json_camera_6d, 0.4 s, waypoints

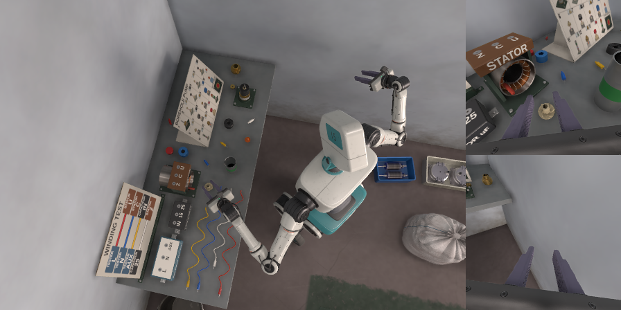R 679 -423 1915, -44 -34 83, 76 -63 15, 41. L -128 161 1878, -47 -44 76, 79 -60 14, 42. Base. Camera 1912, -4 -28 -96
{"right": {"position": [0.679, -0.423, 1.915], "rotation": [-0.476, -0.697, -0.537, 0.759, -0.634, 0.149], "gripper": 0.041}, "left": {"position": [-0.128, 0.161, 1.878], "rotation": [-0.393, -0.670, -0.630, 0.790, -0.597, 0.141], "gripper": 0.042}, "base": [0.000, 0.000, 0.000]}

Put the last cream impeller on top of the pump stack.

{"right": {"position": [0.679, -0.423, 1.915], "rotation": [-0.477, -0.697, -0.535, 0.759, -0.634, 0.150], "gripper": 0.041}, "left": {"position": [-0.132, 0.164, 1.921], "rotation": [-0.395, -0.669, -0.629, 0.789, -0.598, 0.140], "gripper": 0.042}, "base": [0.000, 0.000, 0.000]}
